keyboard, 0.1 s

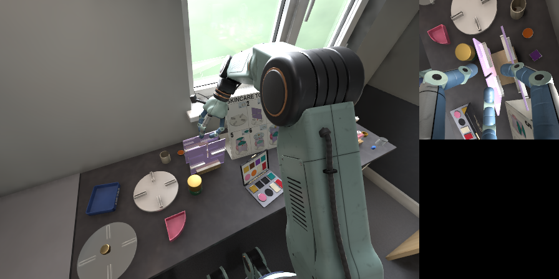R -18 454 489, -38 89 -25, 37 39 84, 40, tips 0 -28 147, 24 14 147, -24 14 146. Base. Camera 669, 0 71 71, 100 0 0

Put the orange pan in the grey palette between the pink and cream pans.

> a22 f6 w15 i3 l2
